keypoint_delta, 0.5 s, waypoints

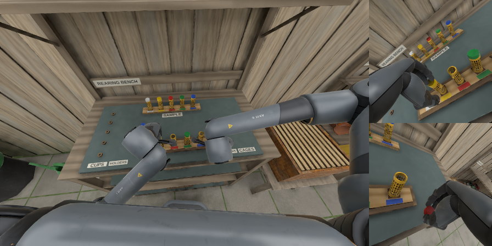R 156 542 253, -1 100 1, 63 0 77, 19, tips 17 28 124, 25 64 125, 6 65 124, -13 40 59. L -120 489 276, 0 100 3, 14 3 -99, 37, tips 17 -19 123, 26 -74 124, 6 -72 124, -13 -40 67. Base. Head 3 53. Camera 622, 0 80 60, 100 0 0

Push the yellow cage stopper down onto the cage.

R474443544510499510491499488t501508498i500495499m500496499r500501498 L500494508504498489495502497t499501500i500499501m500497502r500500499 B500500500 E501500
